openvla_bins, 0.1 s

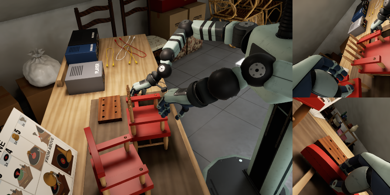R -49 12 1111, -25 81 53, -96 -13 -26, 15, tips 13 27 105, 18 54 106, 3 54 105, -9 34 56. L 77 47 652, -12 73 68, 82 45 -34, 20, tips 13 -23 105, 18 -56 106, 4 -56 105, -10 -56 102. Base. Camera 714, -6 -80 -59

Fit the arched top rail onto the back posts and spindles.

127 117 119 128 128 128 0 128 128 128 128 128 128 128 128 128 128 128 128 128 128 128 128 128 128 64 128 128 128 128 128 128 128 128 128 128 128 128 128 128 128
